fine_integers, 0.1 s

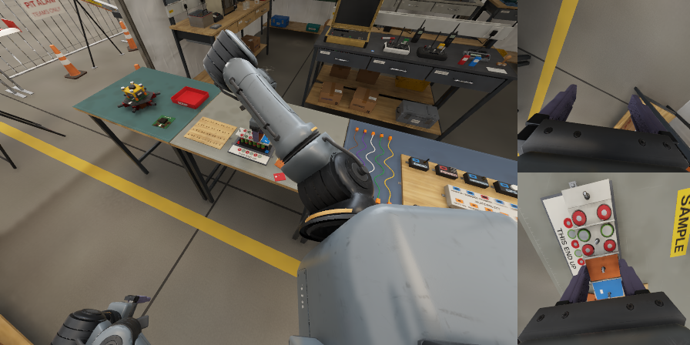R 221 -732 94, -1 -1 -100, -34 -94 1, 53. L 534 30 20, 0 0 -100, 0 100 0, 94. Base. Head -85 55. Camera 166 -72 715, 5 -57 -82, -100 -8 0
22056,-73216,9373,30843,-5430,-95,5347,53365,2989,2016,2,31414,-1,9400,0,0,0,-14896,9643

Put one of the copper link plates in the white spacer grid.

22066,-73221,9401,30842,-5425,-97,6847,53339,2997,2035,1,31414,-2,9400,-18,-19,1,-14879,9640
